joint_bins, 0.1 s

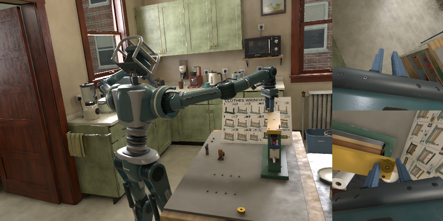R joints 112 64 -106 50 -85 100 -154, 472 -595 262, 0 0 -100, 65 76 0, 38. L joints 118 73 -92 96 -86 75 10, 531 392 386, 63 -16 -76, -25 -97 0, 20. Torso joints 490. Base. Camera -951 -1201 655, 69 69 -23, 69 -72 -10

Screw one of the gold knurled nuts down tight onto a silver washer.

128 128 128 128 128 128 150 88 128 128 128 128 128 128 128 46 128 128 128 128
